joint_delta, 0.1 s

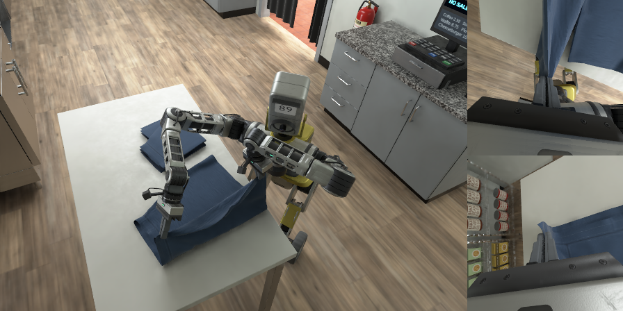R joints 121 34 -114 85 -90 56 -98, 618 -156 941, 61 13 -78, -33 -85 -40, 3. L joints 130 16 -86 101 -39 101 -111, 257 14 1012, -18 8 -98, -36 -93 -1, 2. Torso joints 232. Base. Camera 1005 334 1937, -60 -35 -72, -53 85 3

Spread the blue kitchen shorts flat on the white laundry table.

R504516500509501502493497 L502474504480508499508498 B500500500
